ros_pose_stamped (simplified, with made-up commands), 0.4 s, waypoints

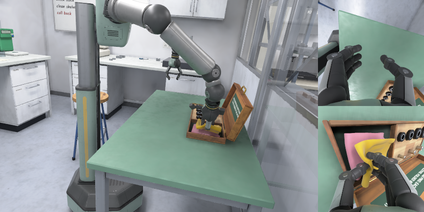R 534 -442 59, 17 51 -85, 26 81 53, 1, tips 0 -10 144, 23 -1 145, 0 9 147, -23 1 145. L 466 245 136, 1 0 -100, 99 -14 1, 46, tips 0 33 145, 23 -31 147, 0 -31 147, -23 -31 147. Base. Camera 183 -1344 465, 11 94 -33, 99 -9 8
right_pose: {position: {x: 0.5345, y: -0.4423, z: 0.0586}, orientation: {x: 0.148, y: 0.949, z: 0.274, w: 0.045}}
right_gripper: {position: 0.0011}
right_thumb: {thumb_x: 0.0000, thumb_y: -0.0099, thumb_z: 0.1440}
right_index: {index_x: 0.0230, index_y: -0.0015, index_z: 0.1451}
right_middle: {middle_x: 0.0000, middle_y: 0.0088, middle_z: 0.1475}
right_ring: {ring_x: -0.0230, ring_y: 0.0008, ring_z: 0.1451}
left_pose: {position: {x: 0.4657, y: 0.2451, z: 0.1363}, orientation: {x: 0.755, y: 0.656, z: 0.001, w: 0.003}}
left_gripper: {position: 0.0456}
left_thumb: {thumb_x: 0.0000, thumb_y: 0.0325, thumb_z: 0.1449}
left_index: {index_x: 0.0230, index_y: -0.0305, index_z: 0.1469}
left_middle: {middle_x: 0.0000, middle_y: -0.0308, middle_z: 0.1466}
left_ring: {ring_x: -0.0230, ring_y: -0.0309, ring_z: 0.1468}
base: {forward: 0.0000, left: 0.0000, turn_left: 0.000}

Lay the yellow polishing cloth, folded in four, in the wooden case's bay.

right_pose: {position: {x: 0.5324, y: -0.4486, z: 0.0533}, orientation: {x: 0.148, y: 0.947, z: 0.283, w: 0.045}}
right_gripper: {position: 0.0000}
right_thumb: {thumb_x: 0.0000, thumb_y: -0.0042, thumb_z: 0.1417}
right_index: {index_x: 0.0230, index_y: -0.0025, index_z: 0.1446}
right_middle: {middle_x: 0.0000, middle_y: 0.0017, middle_z: 0.1445}
right_ring: {ring_x: -0.0230, ring_y: 0.0003, ring_z: 0.1447}
left_pose: {position: {x: 0.4658, y: 0.2452, z: 0.1362}, orientation: {x: 0.755, y: 0.656, z: 0.001, w: 0.004}}
left_gripper: {position: 0.0459}
left_thumb: {thumb_x: 0.0000, thumb_y: 0.0328, thumb_z: 0.1449}
left_index: {index_x: 0.0230, index_y: -0.0301, index_z: 0.1468}
left_middle: {middle_x: 0.0000, middle_y: -0.0302, middle_z: 0.1465}
left_ring: {ring_x: -0.0230, ring_y: -0.0311, ring_z: 0.1468}
base: {forward: -0.0001, left: -0.0001, turn_left: 0.000}
